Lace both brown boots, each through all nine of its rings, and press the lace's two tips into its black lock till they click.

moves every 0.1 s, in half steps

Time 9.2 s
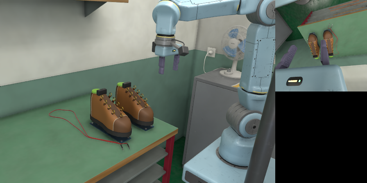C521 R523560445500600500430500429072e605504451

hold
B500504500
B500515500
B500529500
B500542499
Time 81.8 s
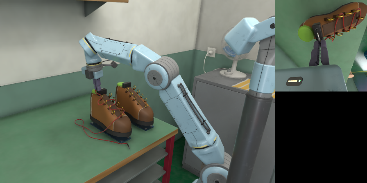C521 R460596490511599511572500430005e523559441

hold
R500500500500500500510
R500500500500500500507
hold
hold
R500500497510500490500
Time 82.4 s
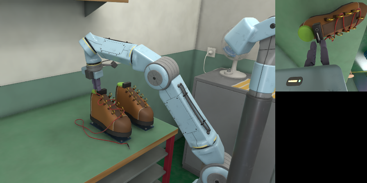C521 R460596490511599511572500430013e523559441

R499500493527500473500e466516466
R496502490543500459500
R494500492557500444500
R494498494563500439500
R496498496563500439500
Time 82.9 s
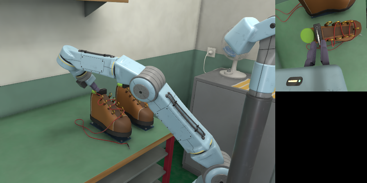C521 R460596489547574548571500430013e509568429

R501498499562500440500
R501498501555498447500
R500498500538498464500
R500500500517500483500
hold
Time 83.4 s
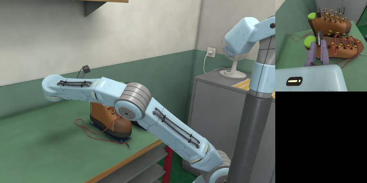C521 R460595489567527569572500430013e499578418

hold
hold
hold
R500502506
R500504508500500500487
R500504506
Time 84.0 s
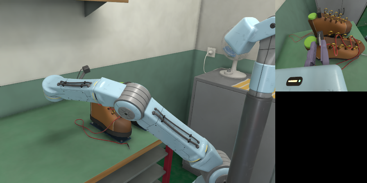C521 R460596490567527569572500430013e499578418

hold
hold
hold
hold
hold
hold
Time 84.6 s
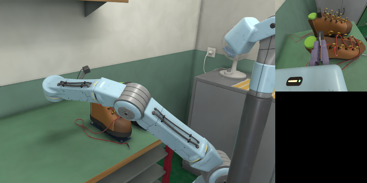C521 R460596490567527569572500430005e499578418

R499490499501502504500
R500480497502504510500
R503474497503514531500
R507474499505526555500
R510476501508532572500
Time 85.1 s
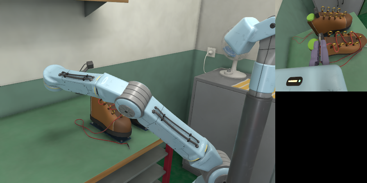C521 R460591489566542562561518423005e500577422

R510476501508536581500
R510476501508538581500
R509478503506536576500
R510468507506532576500
R516454515505530575500
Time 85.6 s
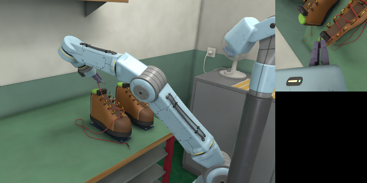C521 R463584490539578549506551414005e513564429

R524432529502528572500
R530414541501524568500
R536404546499522566500
R536402546498518562500
R533404546498518559500
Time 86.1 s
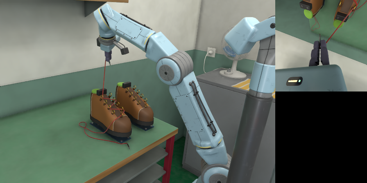C521 R471563499498590545460540418005e533552435

R533408546499518558500
R527450535495518545500
R516504521488516530500
R503556508482512516500
R496594499477510503500
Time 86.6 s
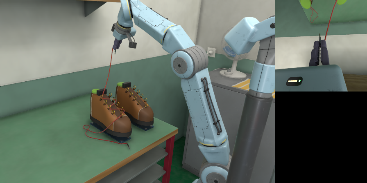C521 R477552509469585541435513425005e545547437

R490610490476508493500
R487608485477506492500
R476588473479504490500
R463562461483504489500
R459544459487502490500
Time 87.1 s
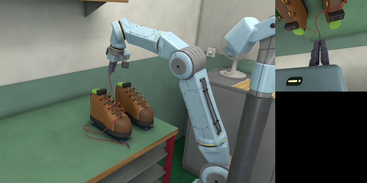C521 R473578504476594524431501428005e541548437

R464534465493500493500
R474526475496500496500
R484518485
R494510494
R499506499
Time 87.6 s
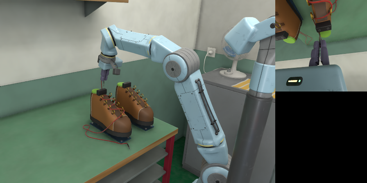C521 R465586497480596519430500428005e537550436

hold
hold
hold
R500502500
R501506499
R501508499
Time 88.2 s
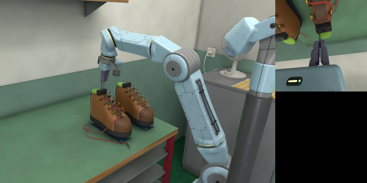C521 R465587497480596519430500429005e538550436

R501510499499500499500
R501512499
R500512500
R500510500
R500512500
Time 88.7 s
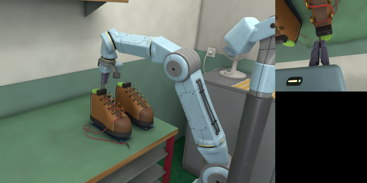C521 R465590496481596519430500428005e538550436

R500514500
R500516500
R500516500
R500516500
R499500501500500500500
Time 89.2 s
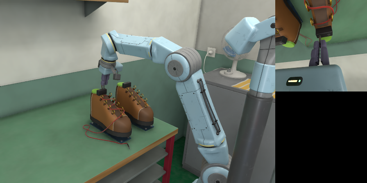C521 R465591496480596519430500428005e539549435

R499500501499500499500
hold
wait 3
R499506501
R499510501
R499516501
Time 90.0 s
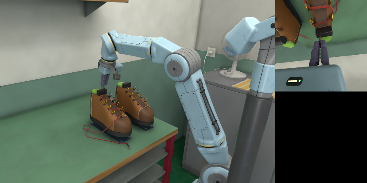C521 R465591496480596519430500428005e538549435

R497522503
R496528501
R494528503
R497524503
hold
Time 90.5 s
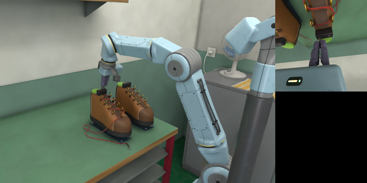C521 R465592497480596520430500428005e538549435

hold
hold
R499510501
R500502500497500497510
R500500500499500499507
hold
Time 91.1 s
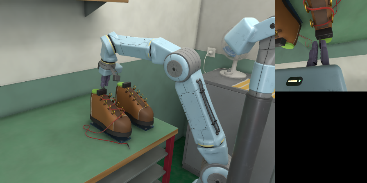C521 R465593497480596519430500428013e538550435

hold
hold
hold
R500484497
R501470493
R510466482503504500500
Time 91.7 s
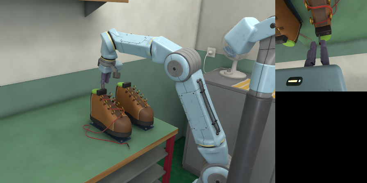C521 R466588495481596519430500429013e538549435

R518472467503510500500
R533494446503516503500
R546518430504520504500
R559536415506524503500
R561548409506526503500
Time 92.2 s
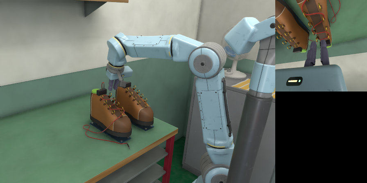C521 R477592477482595527418501443013e555543425

R563550408506526503500
R564550406506526503500
R560552413506526503500
R556556423503524503500
R543562444503518503500
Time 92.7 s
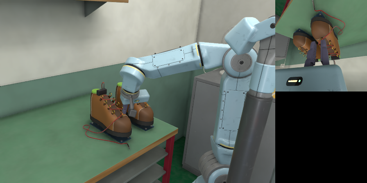C521 R493606454486592535407500463013e577540421

R529568467501514501500
R515576490
R507584504
R503584511
R500578514500502500500
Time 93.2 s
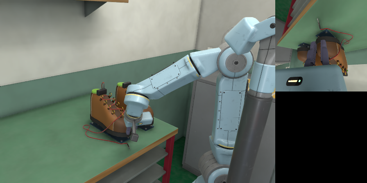C521 R496628453488592537405500468013e573540420

R500562511
R500544508
R501522504
hold
hold
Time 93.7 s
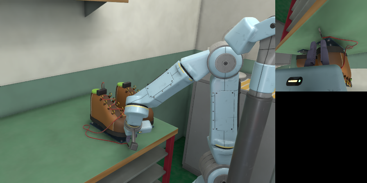C521 R496637455488592537405500468013e566541420

hold
hold
R493510504
R487522507500502500500
R487526507
R493522504
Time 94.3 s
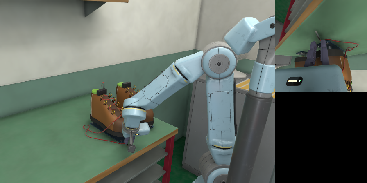C521 R494640456488592537405500469013e561541421

R497518503
R499514501
hold
hold
hold
R504502499
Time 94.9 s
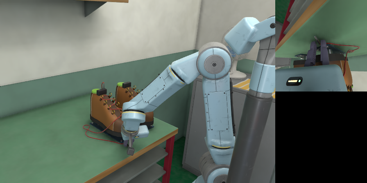C521 R494643457488592537405500469013e558542421

R506502497
R506502497
hold
hold
R503502500500500500487
hold
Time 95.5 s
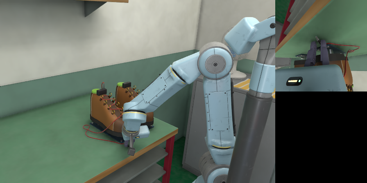C521 R495643456488592537405500469012e559542421

R501502499
hold
hold
hold
hold
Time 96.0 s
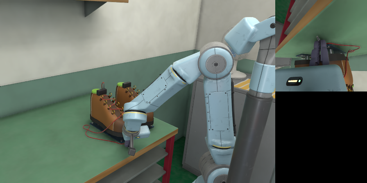C521 R495643456488592537405500469004e559542421

hold
R504496487500484500500
R508492477500470500500
R510496479500474500500
R506506486500482500500
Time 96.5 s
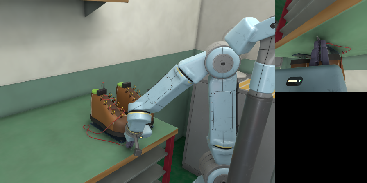C521 R496642453482592535411500455004e564541420

R503508491
R501502496500496500510
R500500500499500499507
hold
R500500500500500500500
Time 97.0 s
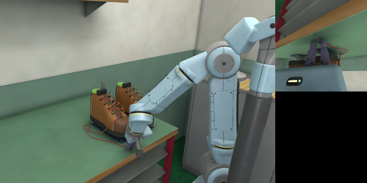C521 R497643452481592534413500451013e565541420

hold
hold
hold
R493500507487500493500
R489502511477500486500
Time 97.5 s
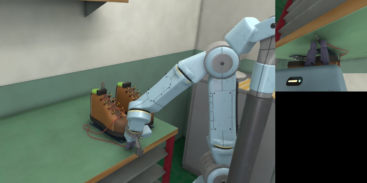C521 R496643452485595528413500451013e564541421

R492502509473500485500
R497502500474500486500
R499504499483500492500
R499502499
hold
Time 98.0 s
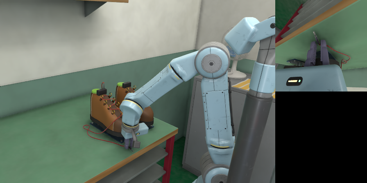C521 R495644453492599513413500451013e558542423

R500502500
R500502500500500500500
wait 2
R503502503
R506502503
hold
